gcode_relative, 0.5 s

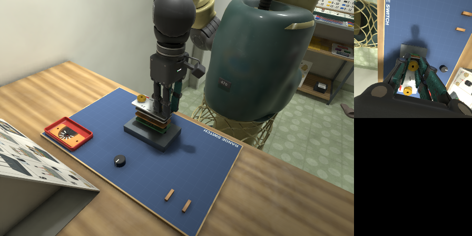R 592 39 941, 0 0 -100, 100 10 0, 22. Camera 927 346 1291, -59 -47 -65, -68 73 10

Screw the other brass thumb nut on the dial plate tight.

G91 G1 X-0.3 Y-0.4 Z-0.2 A0.1 B-0.2 C1.0 S33.2
